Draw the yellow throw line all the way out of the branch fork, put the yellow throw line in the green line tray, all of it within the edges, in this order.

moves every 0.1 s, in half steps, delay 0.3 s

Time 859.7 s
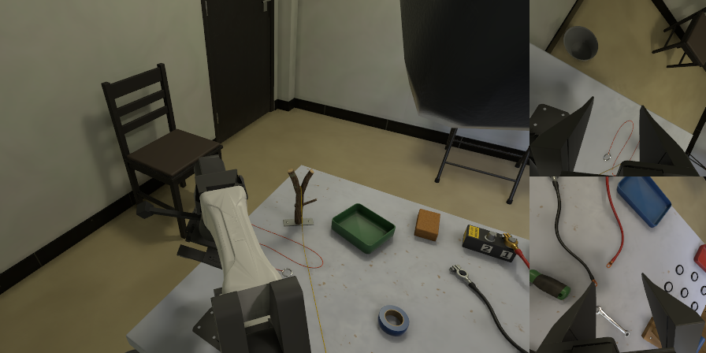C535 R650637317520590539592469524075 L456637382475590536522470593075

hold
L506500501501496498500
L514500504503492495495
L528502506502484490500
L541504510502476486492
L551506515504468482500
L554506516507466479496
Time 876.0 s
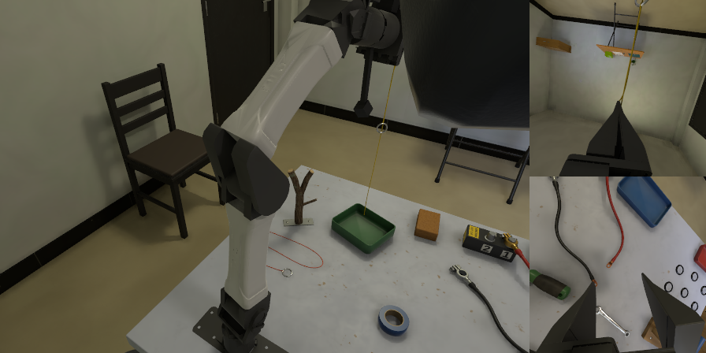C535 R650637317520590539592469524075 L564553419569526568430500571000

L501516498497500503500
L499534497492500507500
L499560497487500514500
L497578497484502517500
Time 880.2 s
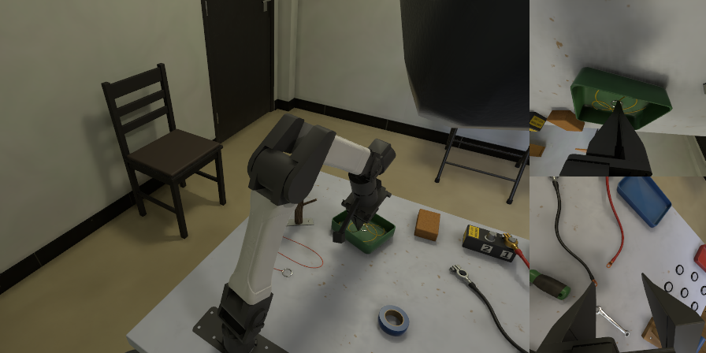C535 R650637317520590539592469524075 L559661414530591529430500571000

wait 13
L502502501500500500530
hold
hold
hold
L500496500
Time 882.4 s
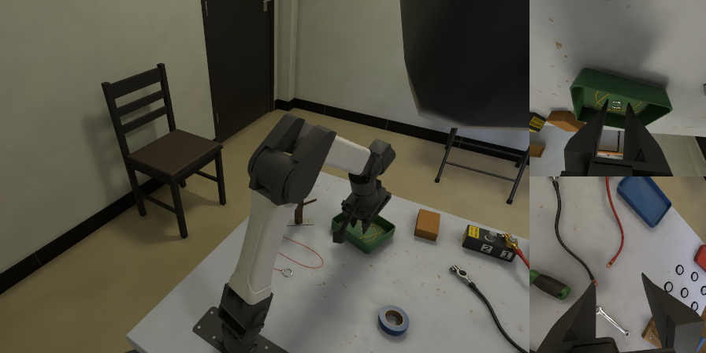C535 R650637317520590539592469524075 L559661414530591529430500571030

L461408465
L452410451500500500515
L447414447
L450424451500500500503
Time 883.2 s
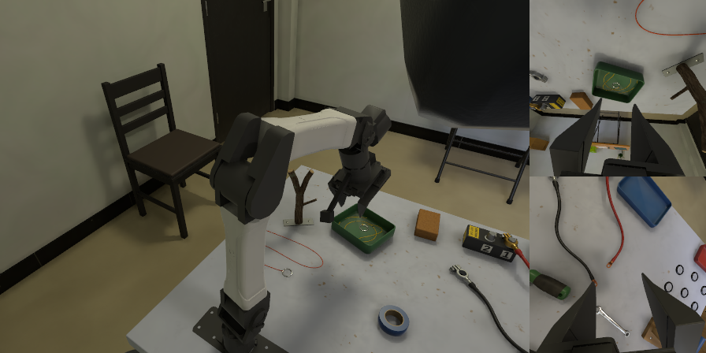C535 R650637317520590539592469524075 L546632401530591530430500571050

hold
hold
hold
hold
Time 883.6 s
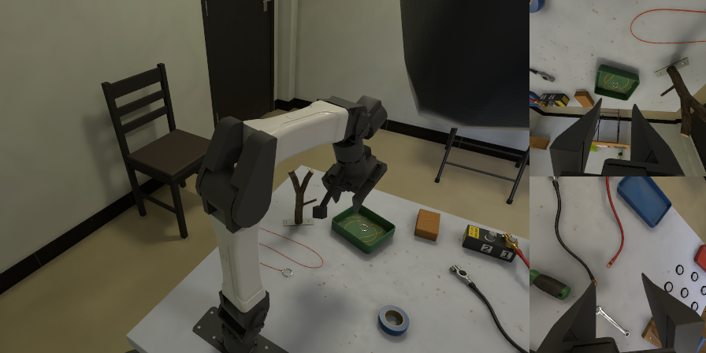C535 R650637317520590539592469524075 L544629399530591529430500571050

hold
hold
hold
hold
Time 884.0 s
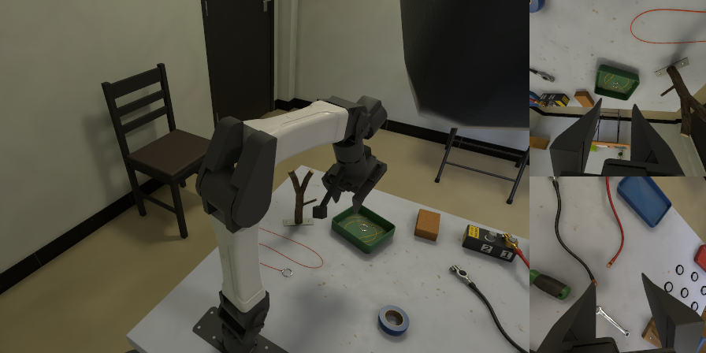C535 R650637317520590539592469524075 L544629399530591529430500572050

hold
hold
hold
hold
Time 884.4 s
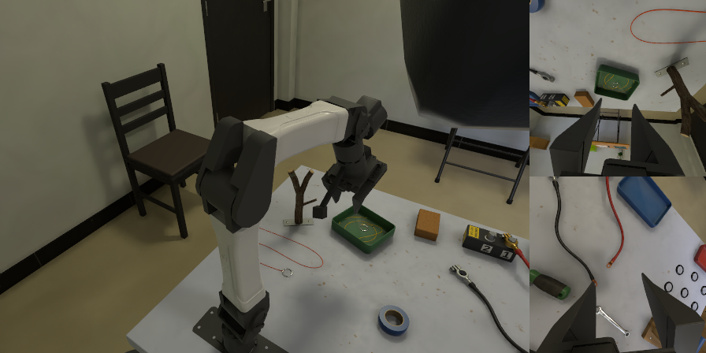C535 R650637317520590539592469524075 L544629399530591529430500572050

done
